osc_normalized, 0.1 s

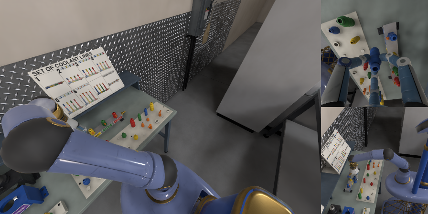R 521 138 154, -1 0 -100, 71 -71 -1, 24, tips 0 -19 145, 18 11 145, -18 10 146. Base. Camera -9 90 729, 43 -52 -74, -77 -64 0

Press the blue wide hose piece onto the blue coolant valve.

[0.107, 0.035, 0.053, -0.001, -0.001, 0.106, 0.87, 0.000, 0.000, 0.000, 0.000, 0.000, 0.000, 0.000, 0.000, 0.000, 0.000, 0.000, 0.000]
